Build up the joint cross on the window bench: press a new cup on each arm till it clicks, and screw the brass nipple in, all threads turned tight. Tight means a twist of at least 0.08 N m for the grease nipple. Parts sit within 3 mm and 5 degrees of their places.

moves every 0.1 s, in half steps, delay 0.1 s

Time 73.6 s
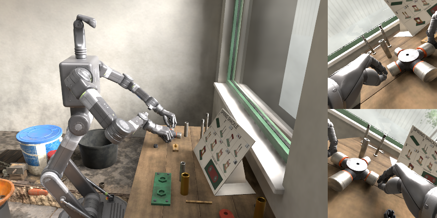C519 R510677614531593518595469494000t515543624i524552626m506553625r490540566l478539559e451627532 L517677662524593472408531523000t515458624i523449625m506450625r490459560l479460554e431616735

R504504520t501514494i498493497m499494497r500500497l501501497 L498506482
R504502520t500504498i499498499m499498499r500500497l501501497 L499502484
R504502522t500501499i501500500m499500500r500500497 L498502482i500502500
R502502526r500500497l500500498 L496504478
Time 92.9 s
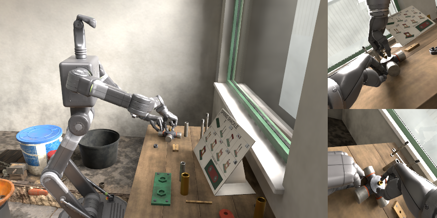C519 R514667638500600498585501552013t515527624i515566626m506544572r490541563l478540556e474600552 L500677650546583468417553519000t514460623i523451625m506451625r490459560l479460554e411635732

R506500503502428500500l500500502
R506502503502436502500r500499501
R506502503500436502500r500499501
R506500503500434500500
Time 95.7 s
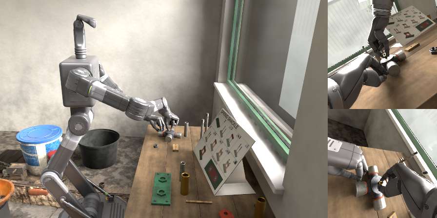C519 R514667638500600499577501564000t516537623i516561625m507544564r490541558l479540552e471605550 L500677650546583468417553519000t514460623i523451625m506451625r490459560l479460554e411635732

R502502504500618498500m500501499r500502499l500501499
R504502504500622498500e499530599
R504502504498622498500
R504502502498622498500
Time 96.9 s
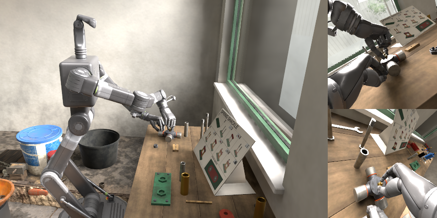C519 R515667638501600499563499423005t515533624i516561625m507545562r490543556l478542551e471607586 L500677650546583468417553519000t514460623i523451625m506451625r490459560l479460554e411635732

R500504500500378502500t500498499i500502500
R500504500500378500500
R500502502500376500500e506460395
R500502502500376502500t500497500i500501500m500499505r500498504l500499504
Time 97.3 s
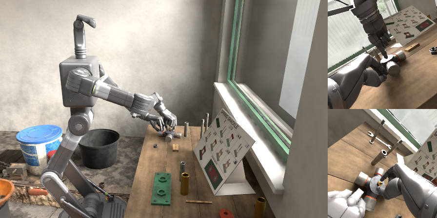C519 R515667638500600499600500490009t516531623i516564625m507545562r490543556l478542551e474604565 L500677650546583468417553519000t514460623i523451625m506451625r490459560l479460554e411635732

R500502502500388502500t499497501m500498507r500499504l500499503
R500502502502400502500i499502501m500498508r500498507l501498506
R502500504502410500500m499500506l500499503e506454475
R502500504502422500500m499500505r500500504l500500503
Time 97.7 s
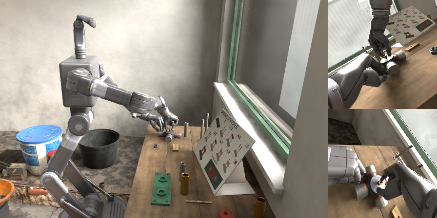C519 R514667637500600498579501561012t515528624i516565625m507543569r490541560l478540554e474597551 L500677650546583468417553519000t514460623i523451625m506451625r490459560l479460554e411635732

R504500504502432500500m500500502r500500502l500500502
R504502504502438502500m500500502r500500502
R504502504502438500500t500502500i500497500r500499502l501499502
R502502504500434500500t500505500i500493500e491548509
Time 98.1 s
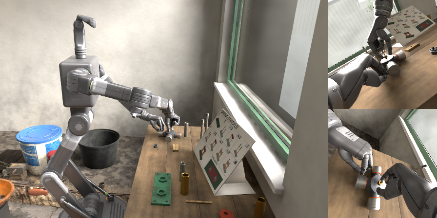C519 R515667638500600499541501591012t515528624i515566626m506543573r490541564l478540558e475591551 L500677650546583468417553519000t514460623i523451625m506451625r490459560l479460554e411635732

R502504504500428500500e488566523
R502504504500422502500t500505500i501493500e488566545
R500506502500416502500t500504500i500498499
R500506500500412500500t500504500
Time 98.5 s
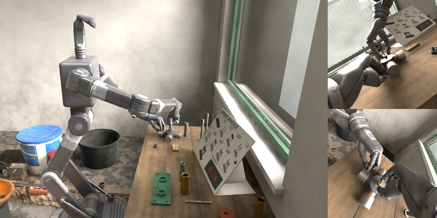C519 R515667638500600499494501600005t515532624i515562627m506543574r490540566l479539559e473603556 L500677650546583468417553519000t514460623i523451625m506451625r490459560l479460554e411635732

R500506500500428500500t500504500
R500504500500458500500t500505500
R500504500498484500500t500505498i501492498
Rt502512495i503484495m500500497r500501498l500501498
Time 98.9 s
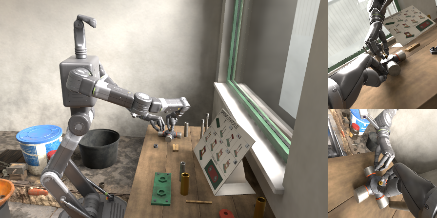C519 R515667638500600500450500587003t515535625i515563626m506543574r490540566l479539559e474605571 L500677650546583468417553519000t514460623i523451625m506451625r490459560l479460554e411635732

Rt503518493i504477492r500500497l501500497
Rt503519493m500500497
Ri504478492m500500497r500500497l501501498
R502502498500508500500m500500497r500500497l501500498
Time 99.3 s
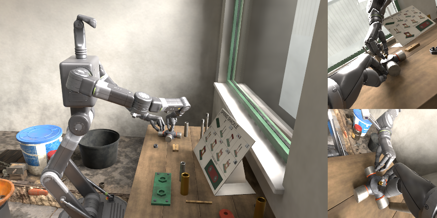C519 R515667638500600500448500586001t514536624i515561626m506544571r490540563l479539557e474604572 L500677650546583468417553519000t514460623i523451625m506451625r490459560l479460554e411635732

R502504498498544498500m500500497l500500498
R502504498498578498500m500500497r500500497l500500498
R500504496500590498500
R500504496502588500500t506518493m500500497r500501497l500501498
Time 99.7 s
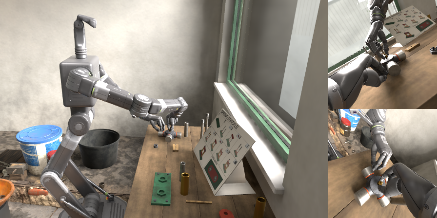C519 R515667638501600499472501596000t513537624i518561626m506544568r490540560l479539554e473606563 L500677650546583468417553519000t514460623i523451625m506451625r490459560l479460554e411635732

R500504498500584500500e496474434
R500504500500580500500t508517493m500500497l500501498
R498504500500578500500t508517493m500501498r499501498e499482468
R498504500502576500500
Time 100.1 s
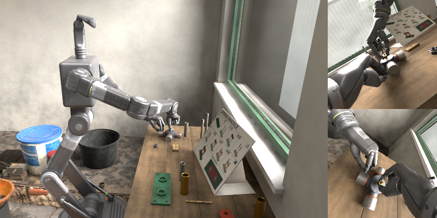C519 R515668638500600498528502596000t512537624i519561626m506544565r490541558l479540552e472603550 L500677650546583468417553519000t514460623i523451625m506451625r490459560l479460554e411635732

R498504500502580498500
R498502502500586498500t508518493m500501499r500502499l500501499
R498502504500594498500
R499502506500604498500
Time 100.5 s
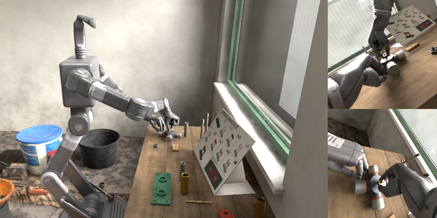C519 R515668637500600499573501568000t514537623i519561626m506545563r490542556l478541551e471605549 L500677650546583468417553519000t514460623i523451625m506451625r490459560l479460554e411635732

R499502506502616498500e497536573
R499502508502622498500t507518493
R501502508500622498500
R503502508500624498500e491518619
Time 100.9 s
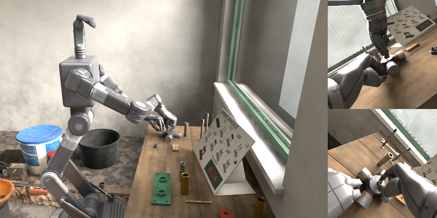C519 R514668637500600500600500500001t515536624i519559626m506545562r490543556l478542551e470613562 L500677650546583468417553519000t514460623i523451625m506451625r490459560l479460554e411635732

R503502508500620498500t508520493i500482492e491500619
R503502508500616498500e497472615
R505502508500602498500t506514495i500487495e501450600
R507498505500560496500t501504499i502496499e507454558
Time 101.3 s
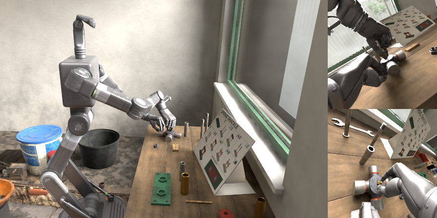C519 R514668638499600500568501427002t516536624i516559625m506545562r490543556l478542551e468614584 L500677650546583468417553519000t514460623i523451625m506451625r490459560l479460554e411635732

R509498505500512496500t498499500i503500500e511470511
R508498503500458498500t498498500i502501500e522476460
R508500503500420500500t499498500i501501500e529474421
R504502500500394500500t500498500i501501500e528476395
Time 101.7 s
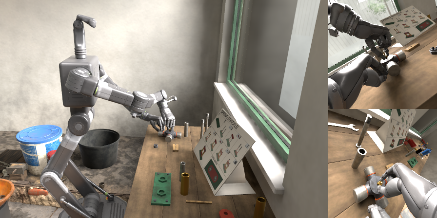C519 R514667638500600499556499417005t514533624i518561626m506545562r490543556l478542551e470608589 L500677650546583468417553519000t514460623i523451625m506451625r490459560l479460554e411635731

R500504500500386500500t501495500i500505500m500499502r500499502l500499501
R500502500500380500500t501494500i499505500m500498507r500498504l500498504
R500502502500378502500t501496500i498504500m500498507r500497505l501498506
R502502502500378502500i497502500m500499507r500499506l500500504e502464397
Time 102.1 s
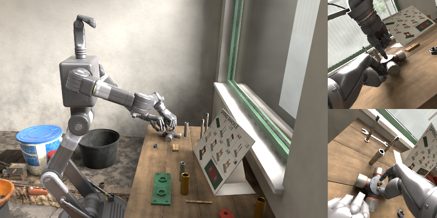C519 R514667638500600499598499479011t515529624i518565626m506544565r490542557l478541552e474604568 L500677650546583468417553519000t514460623i523451625m506451625r490459560l479460554e411635732

R502502502502382502500m500500506l500500502
R502502502502394502500m500500502r500500504l500500502
R502502502502410502500m500500502r500500502e502456462
R504502502502420502500m500500502r500500502
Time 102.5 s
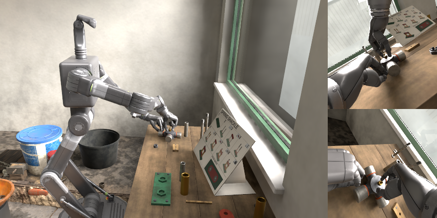C519 R514668638500600498583501555013t515527624i515567626m506543573r490541563l478540556e474598552 L500677650546583468417553519000t514460623i523451625m506451625r490459560l479460554e411635732

R504500504502428502500r500500502l501500502
R506500501502436500500
R506502501502438500500
R504504504500438500500t500503500i500495500l500499501
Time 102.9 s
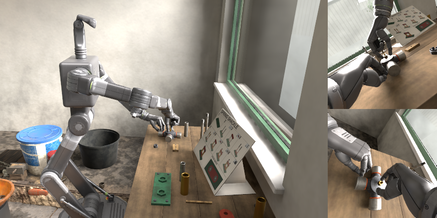C519 R514667638500600499546501589013t515527624i515567626m507543574r490541566l479540559e475592551 L500677650546583468417553519000t514460623i523451625m506451625r490459560l479460554e411635732

R503504506500430500500t500505500i500494500e492554519
R502504504500424500500t500505500i501493500e489566533
R502504502500420500500t500504500i501493500e491562553
R500506502500412500500t500504500i500498499
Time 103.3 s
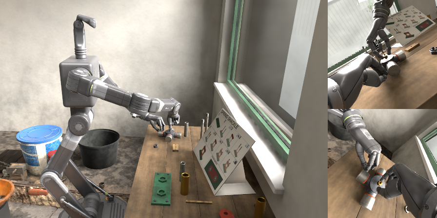C519 R515667638500600499502501600007t515531624i515563626m507543574r490540566l478539560e474601554 L500677650546583468417553519000t514460623i523451625m506451625r490459560l479460554e411635732

R500506502500412500500t500504500
R500504500500440500500t500504500
R502502500500478500500t500504500
R502504498498502500500t500505498i501494498m500500499r500500499
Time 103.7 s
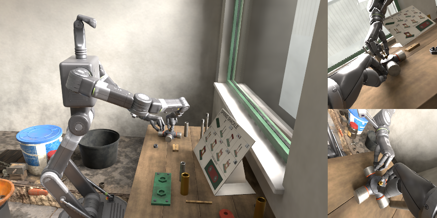C519 R515668638500600500451500587004t515534625i515562626m507543575r490540566l478539560e474605570 L500677650546583468417553519000t514460623i523451625m506451625r490459560l479460554e411635732

R502504500498512500500t501511496i502485496m500500497r500500497l501501498
R502504500498540500500t502517493i504478492
R502504500498572500500t502518493i504478492m500500497r500500497l501500497
R502504498500586498500m500500497r500500497l501500497e493492402
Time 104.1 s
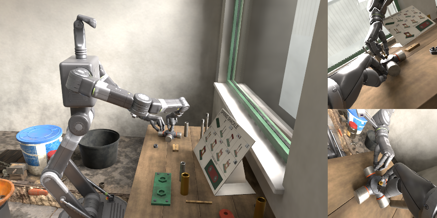C519 R515668638500600499460501592001t515536624i515561626m507543572r490541564l479540558e473606567 L500677650546583468417553519000t514460623i523451625m506451625r490459560l479460554e411635732

R500502498500584498500m500500497r500500497
R502502500500582498500t504517493m500500497r500500497l500500498
R502502500502578500500t505517494m500500497r500500497l500500498e504462459
R502502500502574500500
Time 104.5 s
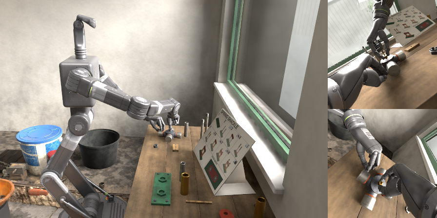C519 R515668638500600498515502599000t513537623i517560625m507543569r490540561l479539555e472604552 L500677650546583468417553519000t514460623i523451625m506451625r490459560l479460554e411635732

R500502500502570500500t506518493m500500497r500501497l500501498
R500504500500574498500
R500504500500580498500m500500497l500501498
R500502502500588498500
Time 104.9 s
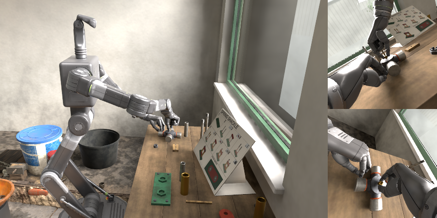C519 R514668638500600499560501580000t513537623i517560625m507544566r490541558l479540553e473600549 L500677650546583468417553519000t514460623i523451625m506451625r490459560l479460554e411635732

R500502502500600498500t506518493m500501498r499501499l500501499
R502502502500612498500t506517494i502481493l500501499e500532564
R502502504500618498500i502482493
R502502504500622500500t506518493i502481492m500501499r500501499
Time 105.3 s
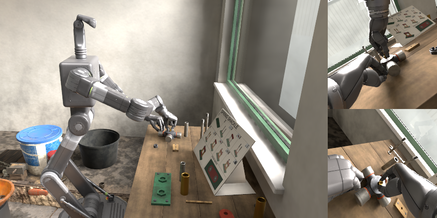C519 R514668638500600500597500525001t515536624i517560625m507544563r490542557l478541551e471608556 L500677650546583468417553519000t514460623i523451625m506451625r490459560l479460554e411635732

R502502504500622500500t505520492i502483493e492522611
R502502504500620500500t506520492r500501499
R502502504498614500500e490488613
R502502504498606500500t505519493i502485494e496462607
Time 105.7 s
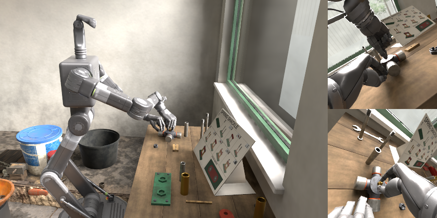C519 R514668638500600500584500446002t515535624i516558625m507545562r490543556l478542551e470613577 L500677650546583468417553519000t514460623i523451625m506451625r490459560l479460554e411635732

R504500504498572500500t502508498i501493498
R504500502500530500500t500499500i500499500e503476528
R504500502500476500500t500498500i500501500
R504500502500434500500t501498500i500501500
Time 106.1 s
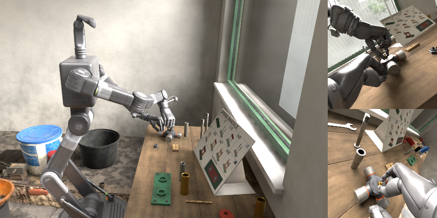C519 R514668638500600500547499412003t514534624i516560625m507545562r490543556l478542551e469609591 L500677650546583468417553519000t514460623i523451625m506451625r490459560l479460554e411635732

R502502500500402502500t500498500i500502500e527484405
R502502500500386502500t500497500i500503500
R500504500498380502500t500495500i500506500m500499505r500498504l500499504e522464388
R500504500500380502500i499504500m500499504r500499504l500499503
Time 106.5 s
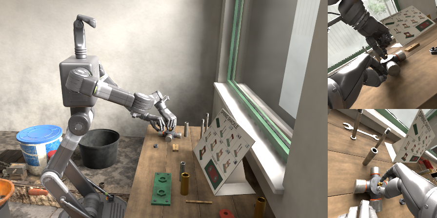C519 R515667638500600500588499452008t515531625i516562625m507545562r490543556l478542551e473606575 L500677650546583468417553519000t514460623i523451625m506451625r490459560l479460554e411635731

R500504502500378502500m500499508r500498507l501498506
R502502502500376502500m500500503l500499503e501458405
R502502502500388500500t500501500m500498505r500500504l500500503
R504502502502406502500m499499504r500500502l500500502e504446455
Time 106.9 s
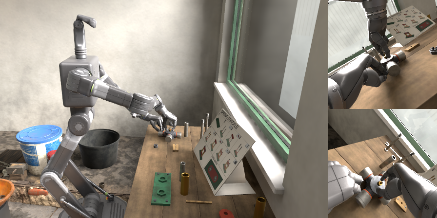C519 R514668638500600498594501533013t515527624i515566625m507544569r490541562l478540556e474600556 L500677650546583468417553519000t514460623i523451625m506451625r490459560l479460554e411635732

R502504502502416502500m499500505r500500502
R506500501502426502500m500500502r500500502
R506502501502434502500m500501502r500500502l501500501e506466501
R506500503502440500500
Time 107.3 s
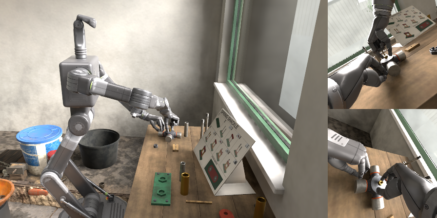C519 R514668638500600498559501581012t515528624i515566625m506543573r490541565l478540558e475591551 L500677650546583468417553519000t514460623i523451625m506451625r490459560l479460554e411635732

R504502504500442500500
R502502504500438500500t500505500i501495500l500499501e490554503
R502504504500430500500e485576515
R502506502500422500500t500505500i501495500e485576538
